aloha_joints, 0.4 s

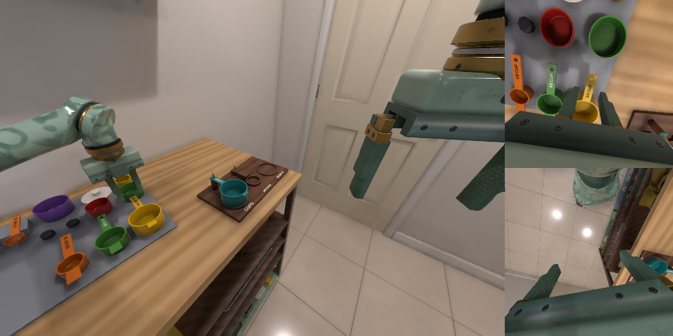R joints 146 39 -90 111 -95 128 -148, 384 -150 278, 0 0 -100, 0 100 0, 110. L joints 110 69 -87 97 -129 122 43, 509 409 90, 0 -1 -100, 84 -55 0, 36. Torso joints 217. Base. Camera 209 14 409, 82 13 -55, 15 -99 0
[1.926, 1.197, -1.515, 1.695, -2.244, 2.138, 0.758, 0.33, 2.545, 0.681, -1.566, 1.944, -1.650, 2.225, -2.592, 1.00, 0.217, 0.000, 0.000, 0.000]

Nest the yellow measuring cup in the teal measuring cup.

[1.864, 1.202, -1.505, 1.711, -2.232, 2.069, 0.804, 0.33, 2.545, 0.681, -1.566, 1.944, -1.650, 2.226, -2.592, 1.00, 0.216, 0.000, 0.000, 0.000]
